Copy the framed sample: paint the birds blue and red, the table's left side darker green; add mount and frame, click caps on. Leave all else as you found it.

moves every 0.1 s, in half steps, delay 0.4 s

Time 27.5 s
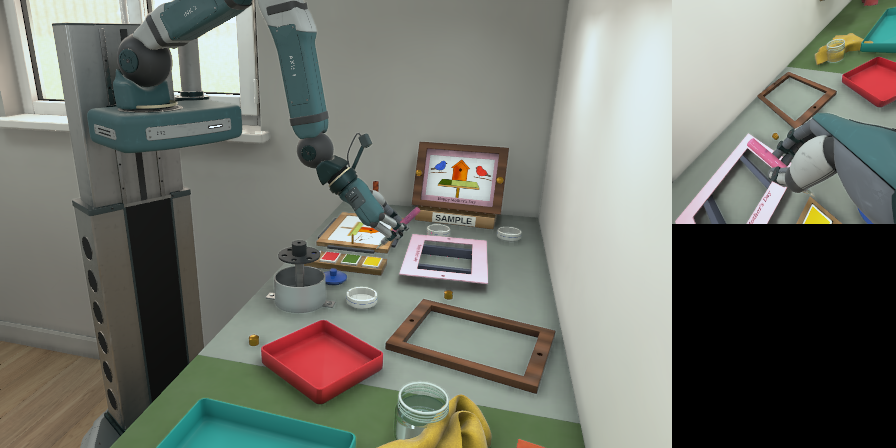C520 R533595515574556537513542410010t515533624i524558625m506559625e465472530

hold
hold
hold
R487500506
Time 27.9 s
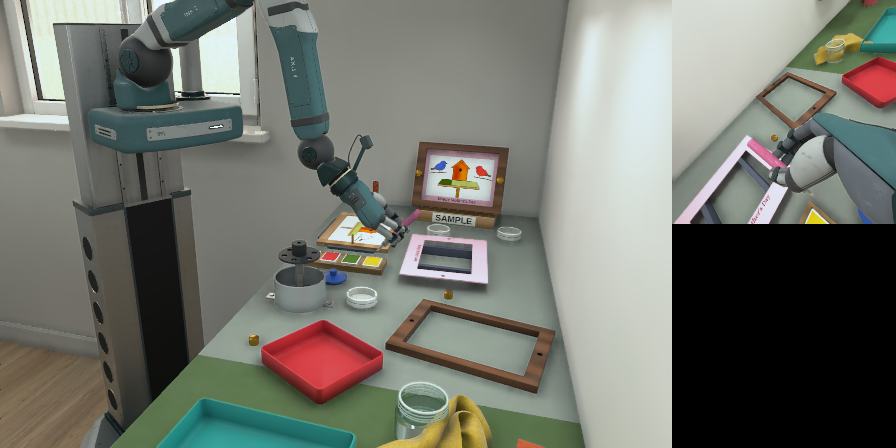C520 R534596514574556537513543410010t515533624i524558625m506559625e466472529

R473500514
R458500524500498500500
R443500534
R429500542500496500500
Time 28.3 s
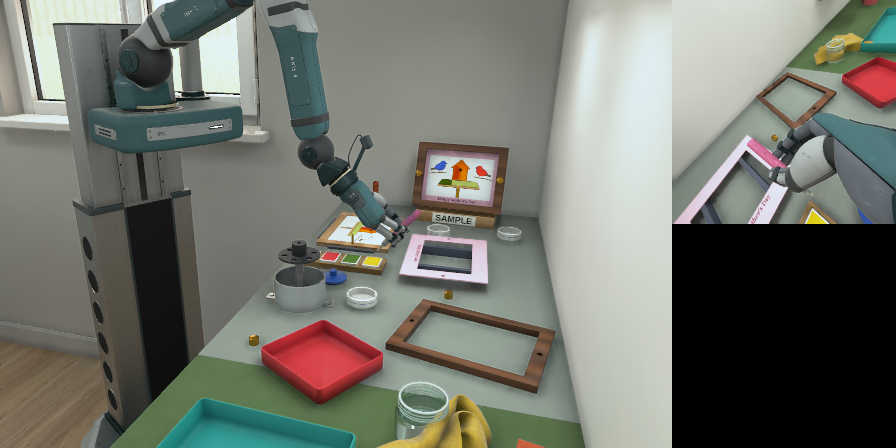C520 R534596514574556537513543410010t515533624i524558625m506559625e466472529

R420498548500496500500
R415498550500494500500
R414500551500494500500
R417502551500494500500
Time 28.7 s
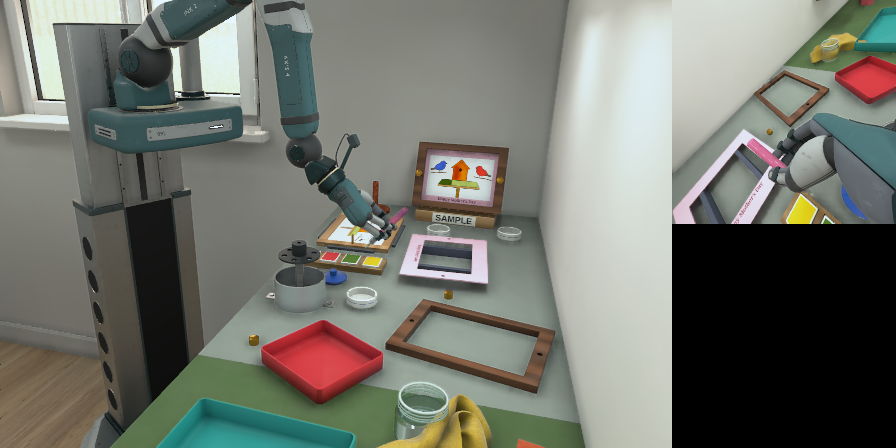C520 R526596518573556538513543411010t515533624i524558625m506559625e465470530

R422504549500494500500
R437514540
R455524529500496500500t501506499
R478530517
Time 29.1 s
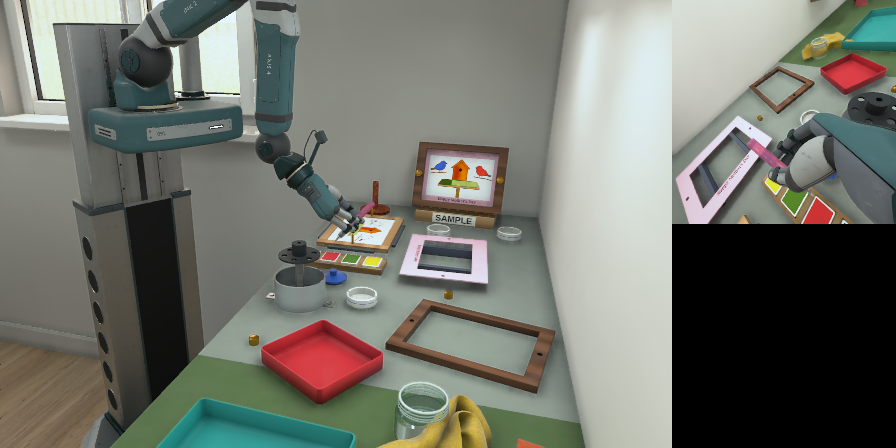C520 R508596527572557540516542411010t515533624i524558625m506559625e464468533

R493526508
R499516502
R500506500
hold
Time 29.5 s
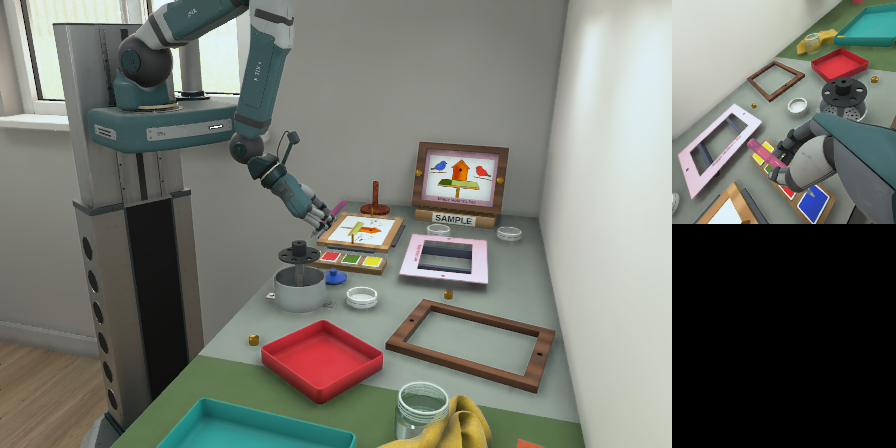C520 R495598535571557543519542411010t515533624i524558625m506559625e468472534

hold
R500500500
hold
hold
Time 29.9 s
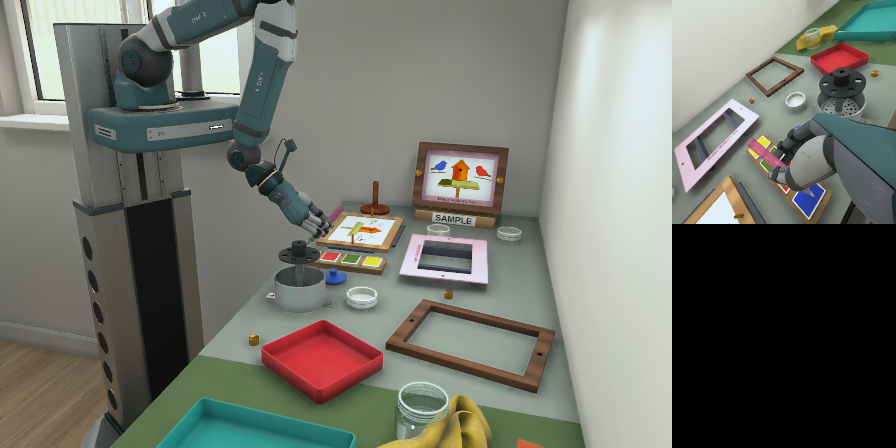C520 R494602536570557543520542412010t515534624i524558625m506559625e470477534

R507516504500498500500
R513530510
R512530507502498501500
R507518500
R501506487500504500500
R500502477500506500500
R506500485
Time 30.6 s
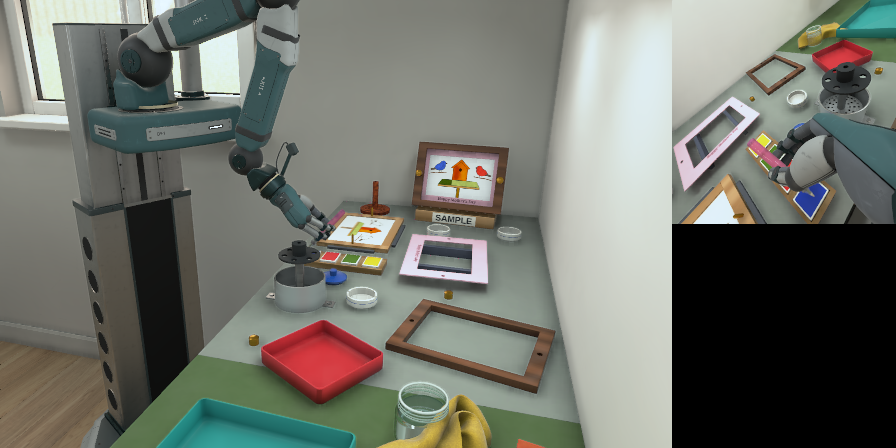C520 R495605537570556544521542412010t515534624i524558625m506559625e472480535

R513500498500500500500
R515498518500494500500
R512500528500492500500
R503500527500492500500
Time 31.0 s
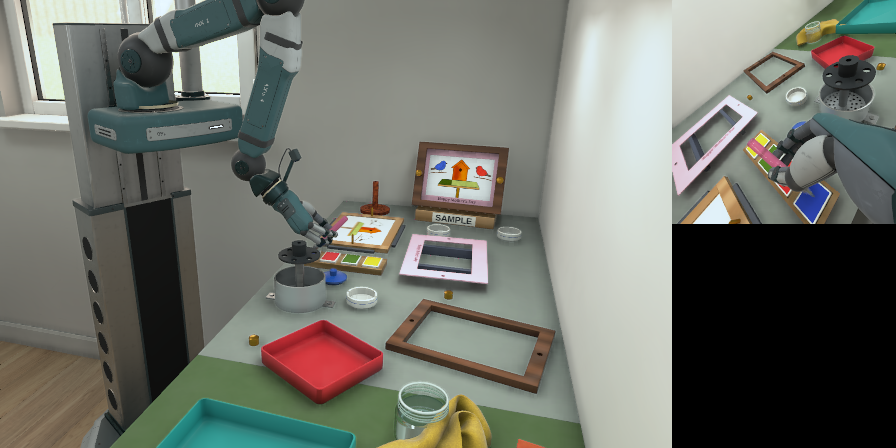C520 R496607536570556543520543412010t515534624i524558625m506559625e472482533

R494500518
R487500499500500500500
R484500484500506500500
R488500472500508500500
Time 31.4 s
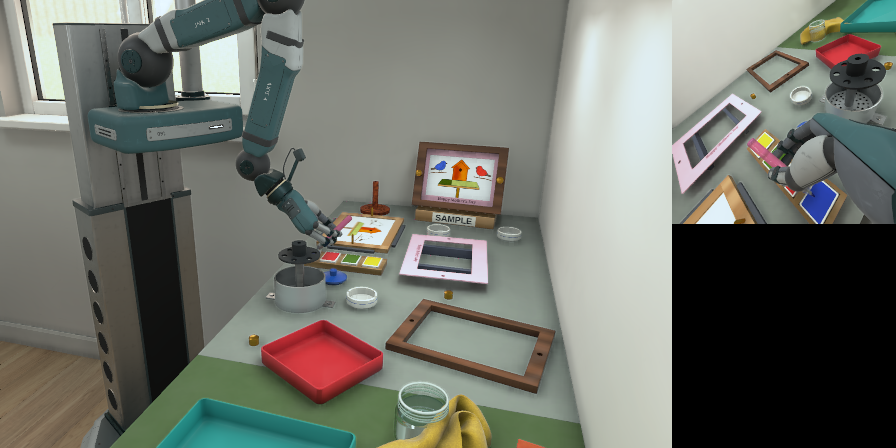C520 R499607538569556545521543412010t515534624i524558625m506559625e473481536

R497500470500508500500
R506500482
R512498500501500498500
R515498518500494500500
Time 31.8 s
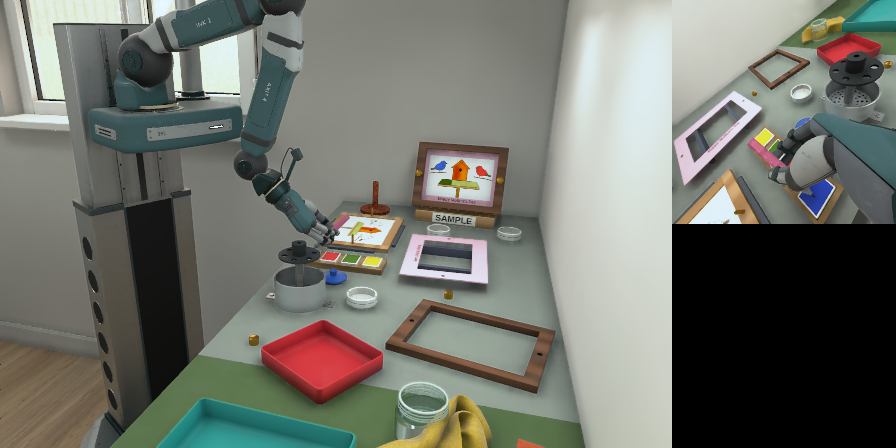C520 R497607538569557545522543412010t515534624i524558625m506559625e473482536

R512500528500490500500
R503500527500492500500
R495500520500494500500
R494492510
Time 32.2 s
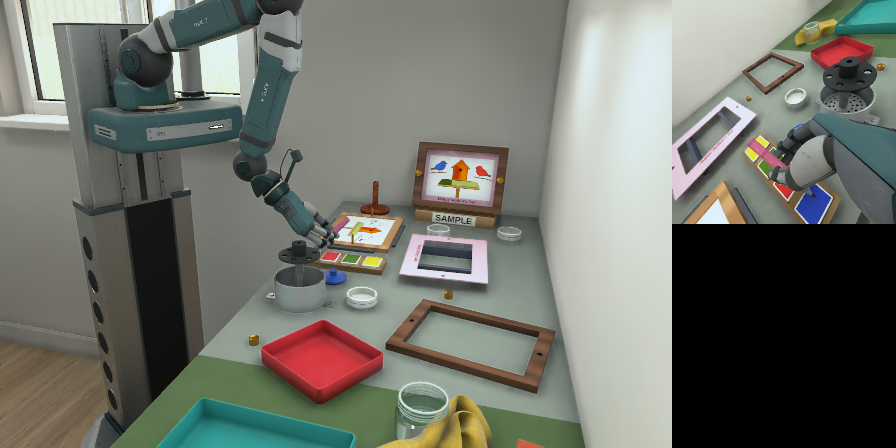C520 R497607535571556542519543412010t515534624i524558625m506559625e472482533

R495486504
R496488502
hold
hold
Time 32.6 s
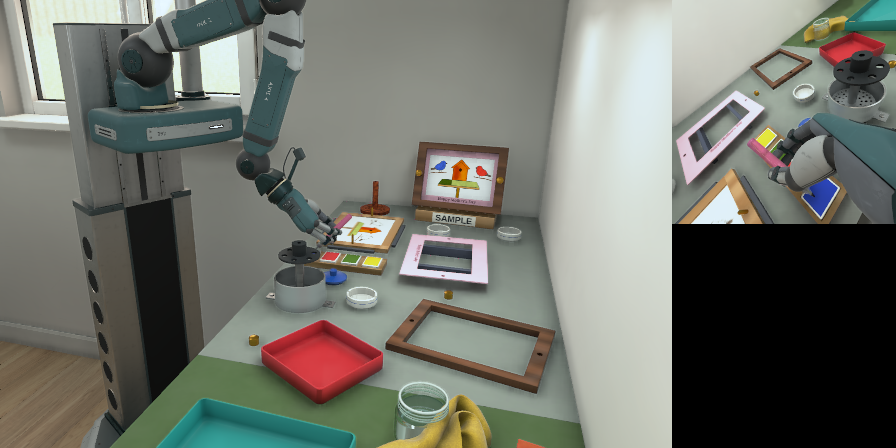C520 R498607540569556546523543413010t515534624i524558625m506559625e473482537

hold
R504486505
R510474511500496500500
R527478532500490500500
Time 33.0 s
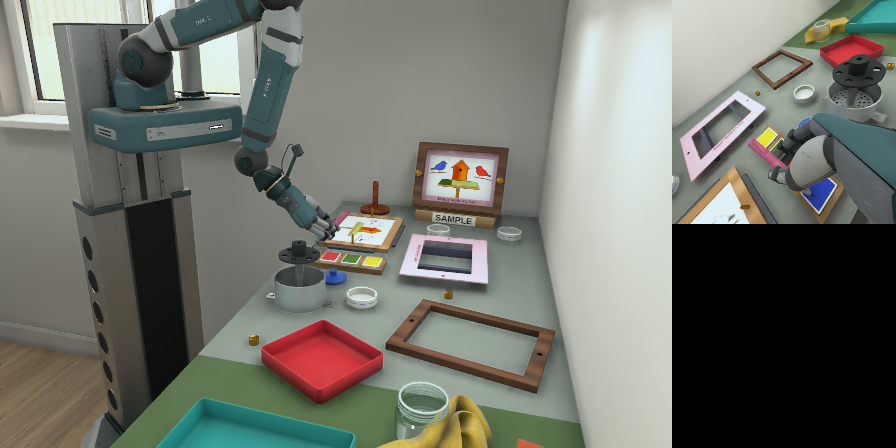C520 R497605541568557546524543413010t515534624i524558625m506559625e472480538

R544492556500482500500
R559500577500478500500
R566502585500476500500
R569500592500476500500
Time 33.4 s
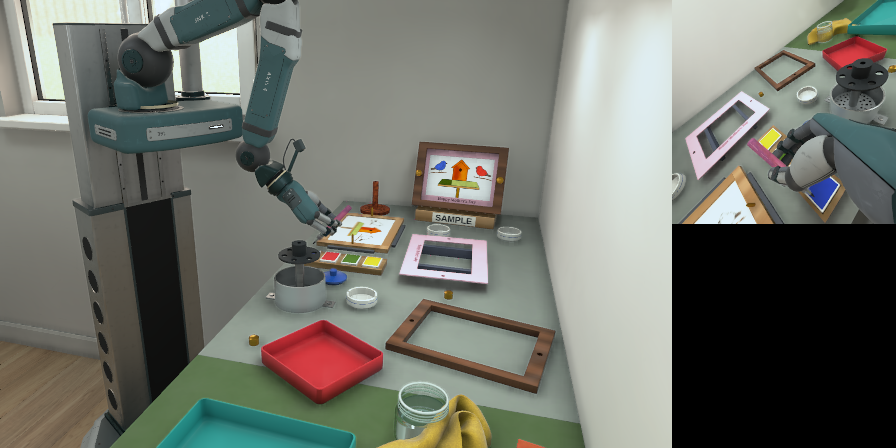C520 R499602542567557548525543413010t515534624i524558625m506559625e471477539

R569500592500476500500
R571500593501478498500
R569502592501480498500
R569502592500480500500
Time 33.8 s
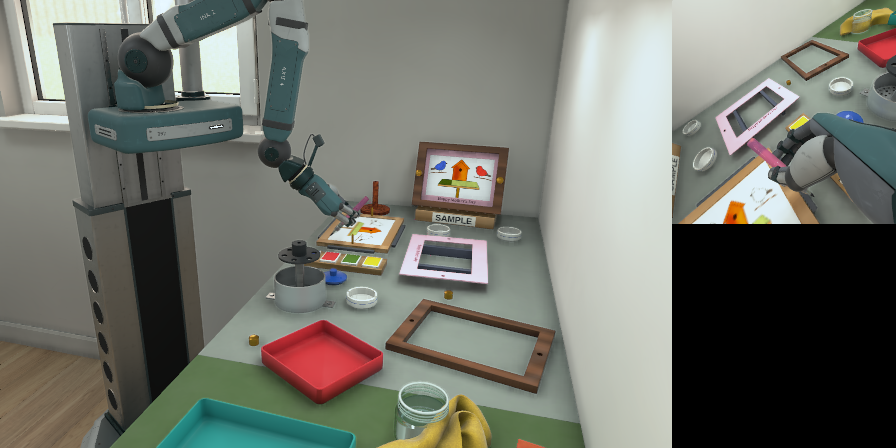C520 R511602558559556558539543418010t515534624i524558625m506559625e471475550

R569502592500482500500
R565502590500484500500
R563502586500486500500
R557502573500488500500
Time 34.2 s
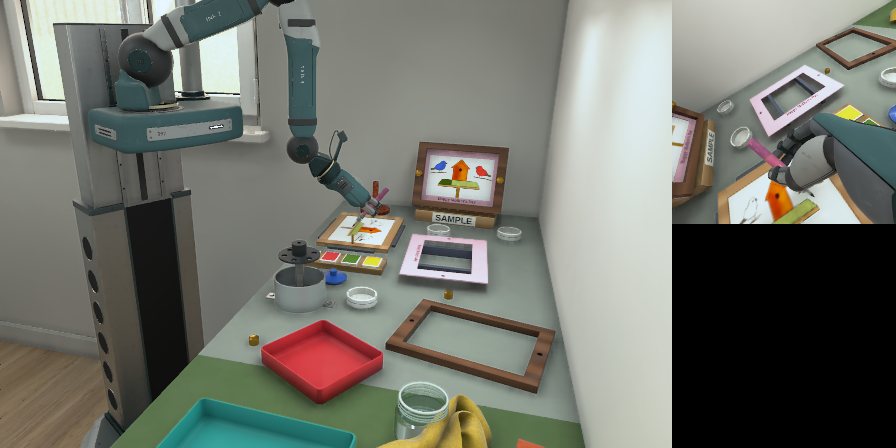C520 R525603577550556566551543425010t515534624i524558625m506559625e472475562

R545506557500490500500
R526514534
R508522514
R499516502
